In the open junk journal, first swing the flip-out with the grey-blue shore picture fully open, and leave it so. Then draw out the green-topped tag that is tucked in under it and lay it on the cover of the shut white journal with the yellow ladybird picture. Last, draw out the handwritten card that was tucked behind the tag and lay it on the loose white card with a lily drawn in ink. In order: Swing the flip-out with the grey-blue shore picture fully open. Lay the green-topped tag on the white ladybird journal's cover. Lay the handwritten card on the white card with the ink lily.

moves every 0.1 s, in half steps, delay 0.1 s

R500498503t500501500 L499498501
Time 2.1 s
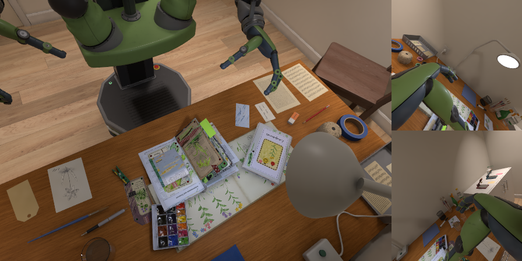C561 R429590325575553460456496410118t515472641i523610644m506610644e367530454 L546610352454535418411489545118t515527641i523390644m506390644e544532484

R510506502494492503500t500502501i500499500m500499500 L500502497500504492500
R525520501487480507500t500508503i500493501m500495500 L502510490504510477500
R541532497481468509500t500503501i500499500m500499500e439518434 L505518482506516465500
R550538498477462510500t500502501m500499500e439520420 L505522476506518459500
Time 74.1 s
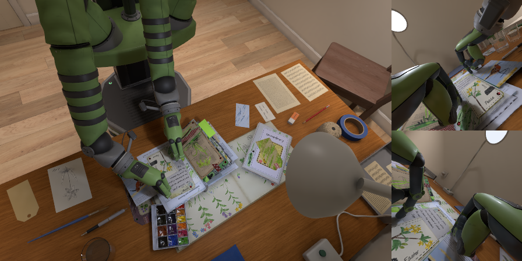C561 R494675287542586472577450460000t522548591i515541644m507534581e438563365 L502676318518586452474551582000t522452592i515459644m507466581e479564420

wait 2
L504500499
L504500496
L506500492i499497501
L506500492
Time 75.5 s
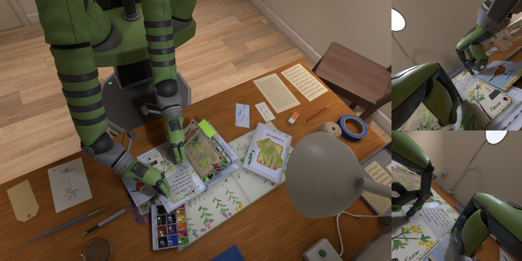C561 R494674288542586472577450460000t522548591i515542645m507534581e438563365 L504676314518586452474551582000t522452592i515459644m507466581e480565418

L510500490
L509500489
L507500490i499497502
Ri500501499 L507500490
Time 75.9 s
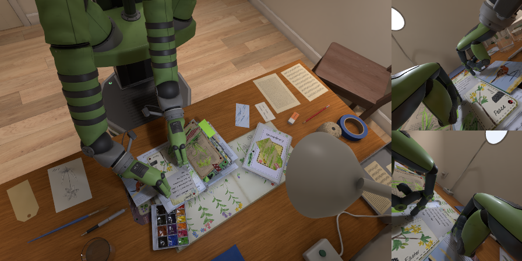C561 R494674288542586472577450460000t522548591i515542645m507534581e438563365 L505676312518586452474551582000t522452592i515459643m507466581e481566418

L507500490
Ri500500499 L507500490
L507500490i499497501
L509500489
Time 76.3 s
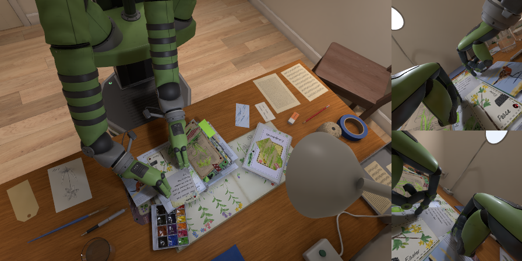C561 R494675287542586472577450460000t522548591i515542643m507534581e438563365 L506676310518586452474551582000t522452592i515459644m507466581e482567417

L507500490
L507500490
L505500490
L503500489
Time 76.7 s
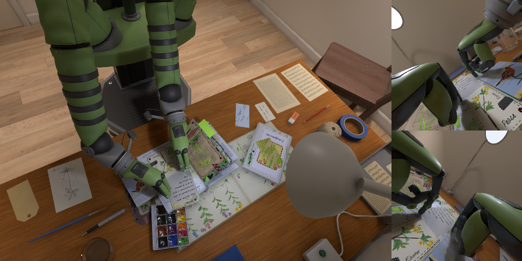C561 R494675287542586472577450460000t522548591i515542643m507534581e438563365 L507675308518586452474551582000t522452592i515458644m507466581e482567416

Ri500500501 L502500490
L502500490
L502500490
L502500490
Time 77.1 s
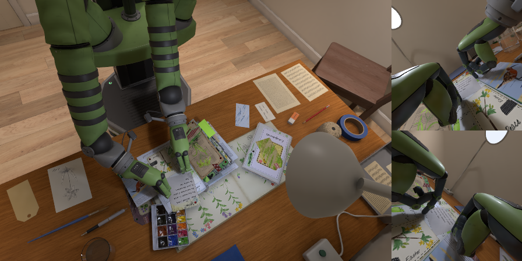C561 R494675287542586472577450460000t522548591i515542644m507534581e438563365 L507675307518586452474551582000t522452592i515458644m507466581e482568416

L502500490
L502500490
Ri500499499 Li499498500
hold
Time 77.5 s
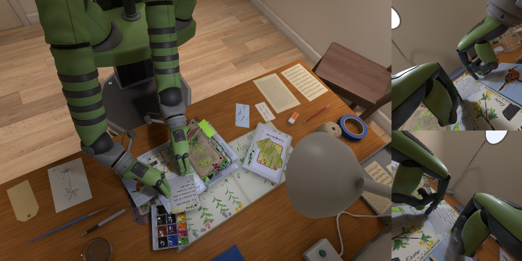C561 R494675287542586472577450460000t522548591i515542644m507534581e438563365 L507675305518586452474551582000t522452592i515458644m507466581e483569415

hold
hold
R497486503 L501492501i500499501
R494474505 L504484499500504500500
R492454515 L510476490500516500500
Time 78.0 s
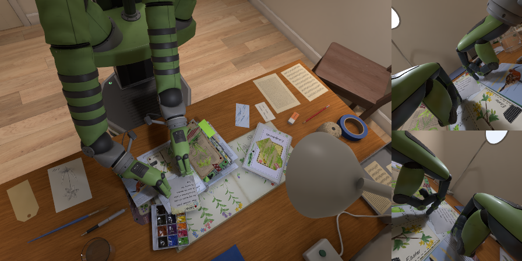C561 R494674288542586472577450460000t522548591i515541643m507534581e438563365 L507675304518586452474551582000t522452592i515458644m507466581e483569415

R492442527499500499500i500501500 L515474481501528499500i500501500
R496440534495506494500 L521474472501538499500
R499450540492512488500 L521472467503544497500i500501499
R504466543488520481500 L522470465501544499500
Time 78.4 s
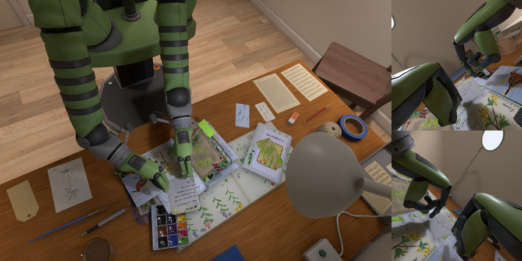C561 R493666290543586471576449460000t522548591i515541643m507534581e434556370 L509672301513586451485550585000t522452592i515458644m507466581e493567415

R508480544482526475500e523490522 L524472464500544497500
R510488546480530472500e538504517 L523476460500538497500
R510492546478532471500 L526482454500530497500
R510492546478532471500 L525490447500518500500
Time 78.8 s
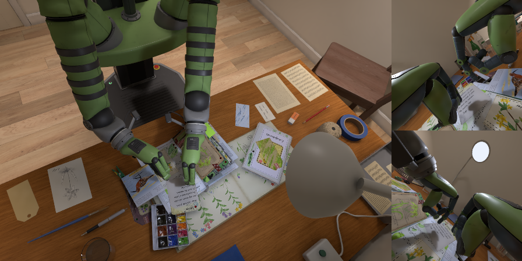C561 R494661297548577458563436456000t522548591i515541643m507534581e436553374 L512668295502587450507549587000t522452592i515459643m507466581e514568414

R511492544478532471500 L522498441
R511492544477532472500 L519506438499504501500
R511494541477530472500 L518508440
R507496531484522480500 L513504458
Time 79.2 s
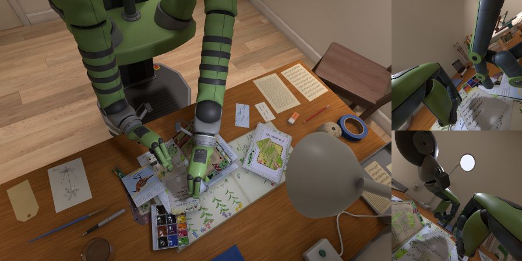C561 R496659303551562440543422455000t522548591i515541643m507534581e443556375 L515667285499587451514549586000t522452592i515459643m507466581e524576411

L508500479
hold
hold
R501498501
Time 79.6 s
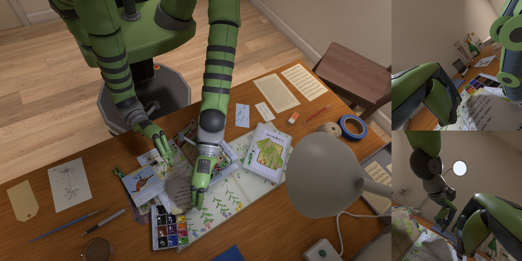C561 R497658306549553431531415457000t522548591i515541643m507534581e448560375 L517668279499587450515549586000t522452592i515459643m507466581e527582409

hold
hold
hold
L497498503
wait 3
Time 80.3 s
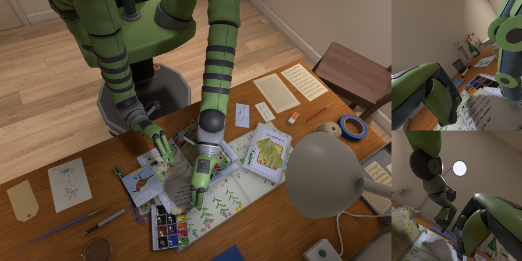C561 R497658306550553431531415457000t522548591i515541643m507534581e448560375 L517668279498587450515549586000t522452592i515459643m507466581e527582409

hold
Rt499500510i499510503m499500505
Rt498487537i498532506m499503523
Rt495456551i504554503m497534552
Rt494432539i507555498m499558554
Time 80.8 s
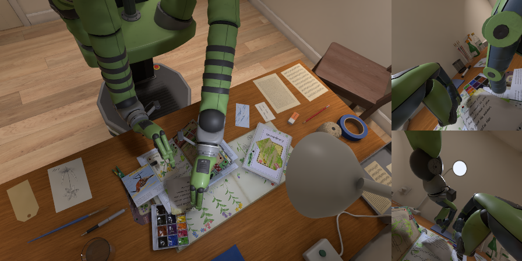C561 R497658306550553431531415457000t521543615i514561648m506534596e448560375 L517668279499587450515549586000t522452592i515459643m507466581e527582409

Rt496441515i506532497m498569536
Rt498467499i505518496m502546512
Rt499487496m502524502
Rm502508499
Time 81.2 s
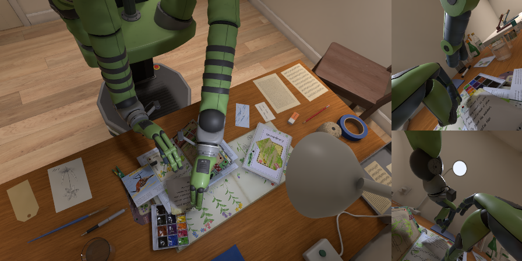C561 R497658306550553431531415457114t516477643i522607645m505605644e448560375 L517668279499587450515549586000t522452592i515459643m507466581e527582409

Rt500498499i501499499m501501499
R500500503 L501500501
Rt500503501m500498500 L501502501
R500502503i500497500m500496500
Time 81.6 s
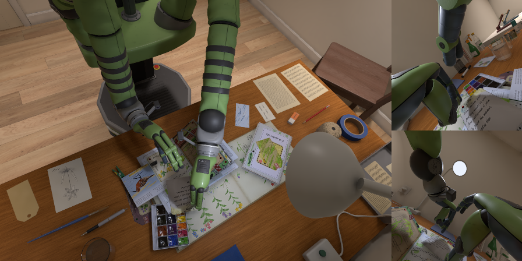C561 R497658306550553431531415457118t515474641i523608644m506609643e448560375 L517668279499587450515549586000t522452592i515459643m507466581e527582409

R501502501t500505501i500497500 L499502501
R500504500t500504501i500498500m500499500 L499502501
Rt500509502i500495501m500498500 L499504501
R499502501t500503500i500495500m500494500 L499504501
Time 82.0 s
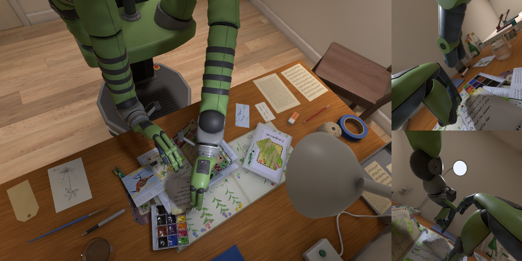C561 R497659306550553431531415457111t515479643i523605644m506606643e448561374 L517669279498587450515549586000t522452592i515459643m507466581e527582409

R500502503t500505501i500496500m500497500 L500504503
R500502503t500498499i500499500m500498501 L500504503
R501502501t500502501i500495500m500495500 L501504501
R501502501t500501501m500495500 L501504501
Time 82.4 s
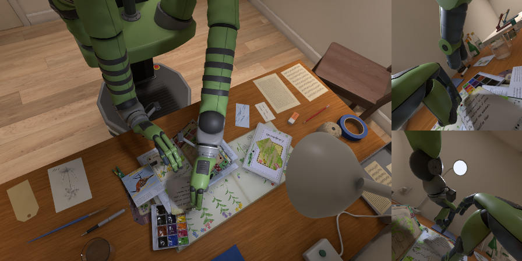C561 R497660306550553431531415457103t515484643i523600644m506602644e449561374 L517670279498587450515549586000t522452592i515459643m507466581e527583409

R501502501t500502502m500495500 L500502500
R500502503t500501500i500495500m500495500 L499502501
R499502501t499501501i500495500m500495500 L499502501
R499504501t500506498i500495500m500495500 L500504503
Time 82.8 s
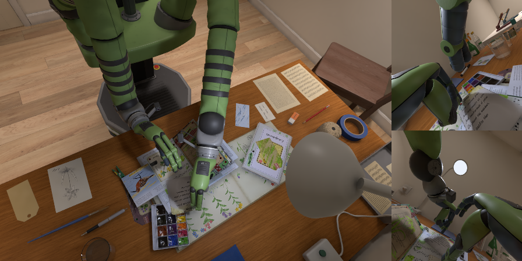C561 R498661306550553431531415457094t516485645i523593644m506594644e449562374 L517671279498587450515549586000t522452592i515459643m507466581e527584408

Ri500497500m500496500
Rt500504498
hold
Rt500504498
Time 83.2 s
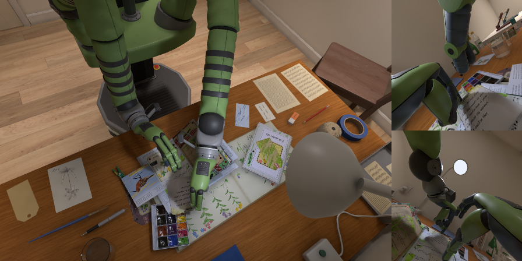C561 R497661306550553431531415457086t515488644i523590644m506590644e449562373 L517672279499587450515549586000t522452592i515459643m507466581e527584408

Rt500499500i500499500 L499498501
Rt500504502i500496500m500498500
Rt500501500i500499500m500499500
Rt500505501i500498500m500499500 L500500503
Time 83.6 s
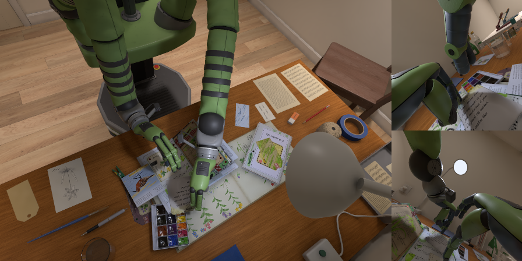C561 R497661306550553431531415457082t515491644i523587644m506589644e449562373 L517672279499587450515549586000t522452592i515459643m507466581e527584408

Rt500507502i500496500m500498500 L501504501
Rt500500499i500502500m500501500 L501508501
L500510500
Rt500496498 L499510501
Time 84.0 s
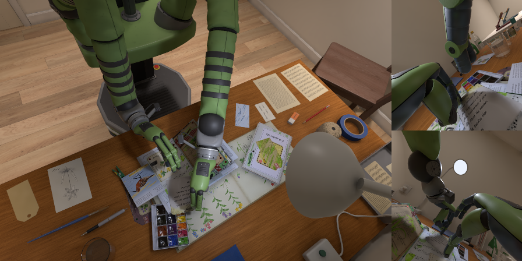C561 R497661306550553431531415457078t515495644i523587644m506588644e449562373 L517673279499587450515549586000t522452592i515459643m507466581e527585408

L499512501
L501512501
L501512501
L501508501
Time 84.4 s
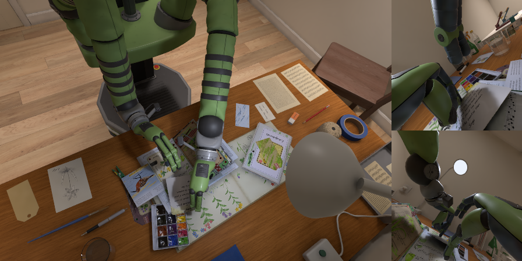C561 R497661306550553431531415457081t515493643i523589644m506589644e449562373 L517675279499587450515549586000t522452592i515459643m507466581e527586407

hold
L500498503
Li500501500
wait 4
R503502497t500501500i500499500 Li500502500
R506506495t500505501i500497500m500498500
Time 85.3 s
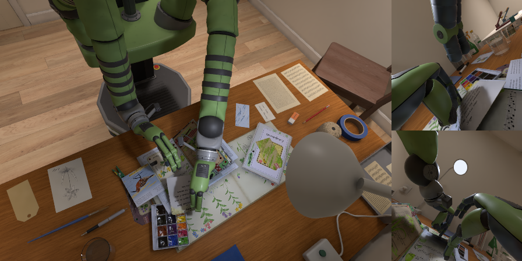C561 R497661306550553431531415457081t515493643i523589644m506589644e449562373 L517675279499587450515550586000t522452592i515458644m507466581e527587407

R507508490t500502500i500498500 L499498501
R509508489t500505501i500495500m500495500
R509508489t500504501i500495500m500495500
R507508490t500505501i500495500m500495500
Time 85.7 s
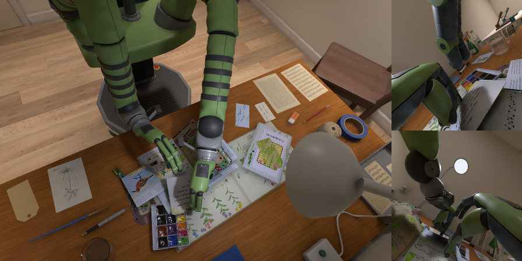C561 R499663304550553431531415457075t515497644i523586644m506587644e450564372 L517675279499587450515550586000t522452592i515459644m507466581e527587407

R507508490t500505501i500495500m500495500
R509508492t500504501i500495500m500495500
R510510490t499504500i500495500m500495500 Li500501499
R510510490499500501500t499504500i500495500m500495500
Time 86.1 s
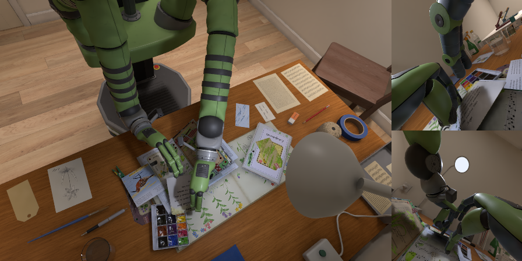C561 R500664302550553431531415457062t515503646i523580644m506580644e451566371 L517675279499587450515550586000t522452592i515459644m507466581e527587407

R509510489t500504500i500495500m500495500
R507512490t500505501i500495500m500495500 L500498503
R506514492t500505501i500495500m500495500
R506516492t500505500i500495500m500495500
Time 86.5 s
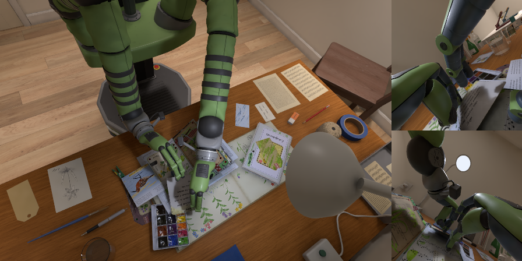C561 R501667300549553431532415458051t515508646i523573644m506574644e452568370 L517675279499587450515550586000t522452592i515458644m507466581e527587407

R507512490t500504500i500495500m500495500
R507510490t500504500i500495500m500495500 Li500501499
R507506490t500505500i500495500m500495500
R507506490t500503501i500499500m500499500
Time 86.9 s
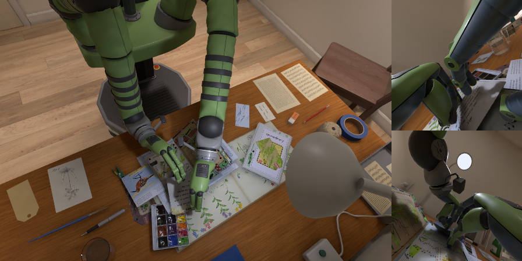C561 R503669298549553431532415458039t515513646i523567644m506568644e454571369 L517675279499587450515550586000t522452592i515459644m507466581e527587407

R506506495t500507501i500496499m500498500
R503506497t500507501i500496499m500498500
Rm500497499
R500504500500500500500t500503499i500497499m500497499
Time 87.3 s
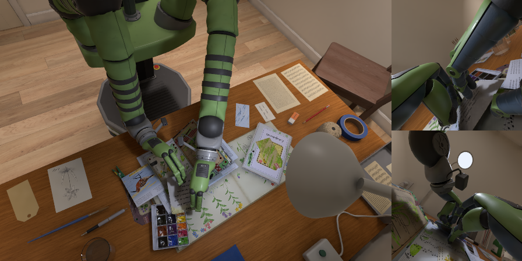C561 R504670297549553431532415457027t515522647i523562643m506565644e454572369 L517675279499587450515550586000t522452592i515459643m507466581e527587407

R500504503t500504499i500496499m500497499
R498504504t500502500i500497500m500498500
R498504504t500506500i499495500m500496500
R498504504t500506500i499495500m500496500
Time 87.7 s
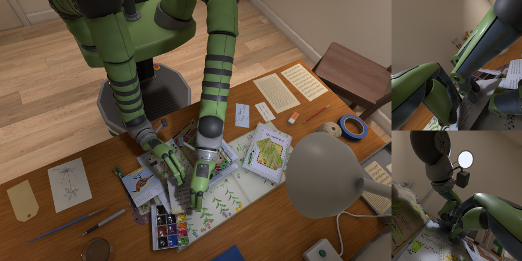C561 R504671297549553431532415457018t515526647i523558642m506561643e454573368 L517675279498587450515550586000t522452592i515459643m507466581e527587407

Rt500506500m500496500 Li500500501
Rt500506500i500495499m500496500
Ri500495499m500496500
Ri500494498
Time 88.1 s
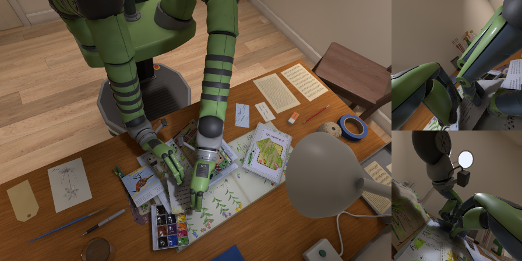C561 R503672297549553431532415457009t515531647i522555643m506556643e455574368 L517675279499587450515550586000t522452592i515459644m507466581e527587407

Rt500505499
Ri499494498
Rt500506499m500497499
Li500500499
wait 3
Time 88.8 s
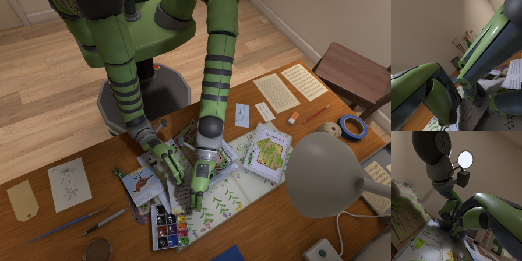C561 R503672298549553431532415458007t515532647i523554643m506555643e455574368 L517675279499587450515549586000t522452592i515458644m507466581e527587407

Rt500506500i499493498m500496499
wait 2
L503490503
R499498501 L504482504
R500496503 L505474506
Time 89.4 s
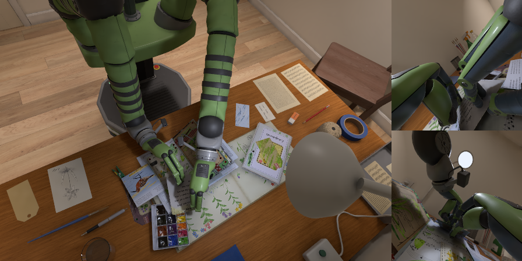C561 R503672298549553431532415458006t515532647i522553643m506554644e455574368 L517675279499587450515549586000t522452592i515459643m507466581e527587407

L508472509
R501492501 L515468516
R500490500 L525462524
R500486500 L530456529
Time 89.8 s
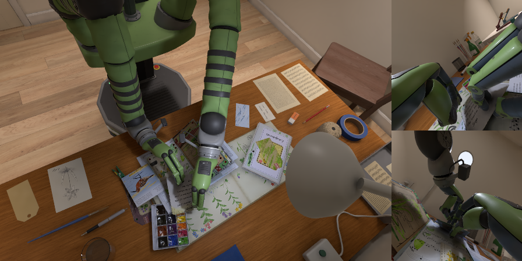C561 R503672298549553431532415458006t515532647i522553643m506554644e454574368 L518671280499587450515550586000t522452592i515459643m507466581e528583409

R500486500 L531456531
R503484500 L531454531503500500500
R501484499 L531456531
R503480497t501506499 L524462532
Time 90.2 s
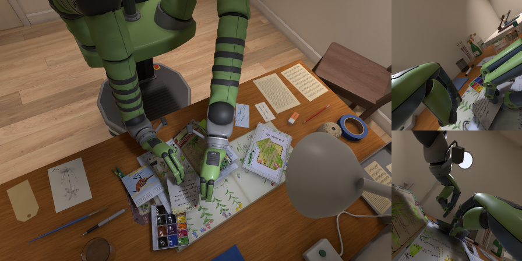C561 R504670297549553431532415457005t515533647i522552643m506553643e454572369 L524664285499587450515549586000t522452592i515459643m507466581e533577414

R503476497 L517470533
R503472497 L510476532
R503470497t501506500i499493498m500497499 L509478533
R503468497 L507480531
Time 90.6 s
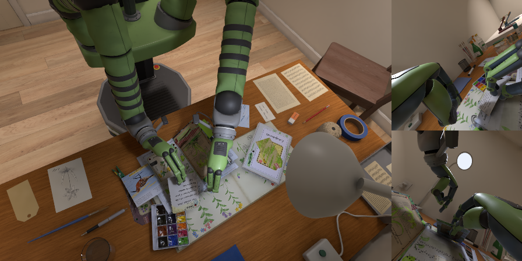C561 R504666297549553431532415457003t515535646i522552643m506553643e453569370 L527659290499587451515549586000t522452592i515459643m507466581e536571418

R504466496t501506500i499492498m500496499 L507478531
R504460496 L507480531
R504452496 L509480533
R503446497e485462522 L509480533
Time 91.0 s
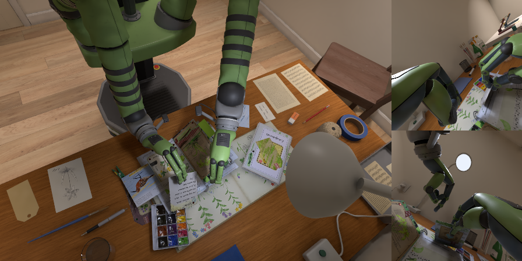C561 R505661296549553431532415457000t516536647i522549643m506550643e450565372 L529656295499587451515549586000t522452592i515459643m507466581e537566422

R503444497 L509480530
R501460499 L506486521
R501476501 L502492511
hold
